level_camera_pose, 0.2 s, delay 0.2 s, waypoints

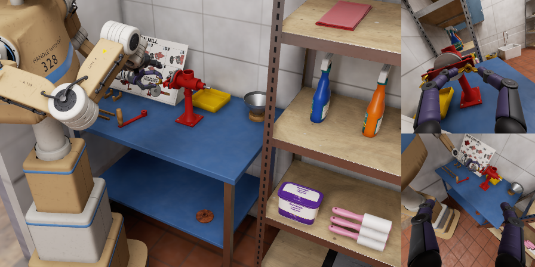R -214 599 1208, -12 63 77, 98 -7 20, 126, tips 0 -74 146, 0 74 147. L -216 905 1706, 86 -2 -51, -48 30 -82, 35, tips 0 26 146, 0 -26 146. Base. Camera 1104, -1 57 82, 100 2 0
R447650552488563577598493520126t500500500i500500500 L446726676586498449452530418035t500500500i500500500 B500500500

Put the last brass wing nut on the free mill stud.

L449726674586498449452531418021t500487496i500519494
